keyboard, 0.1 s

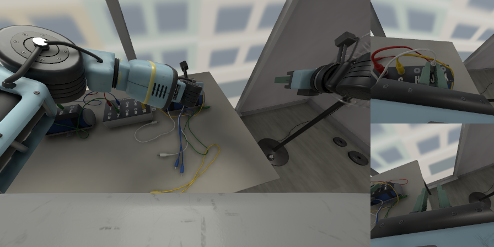R 344 261 378, -7 59 81, 100 -1 8, 25. L 18 368 495, 3 49 87, 100 -1 -3, 12. Base. Head 0 54. Camera 1303, 0 81 59, 100 0 0

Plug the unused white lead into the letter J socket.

L> f5 x12
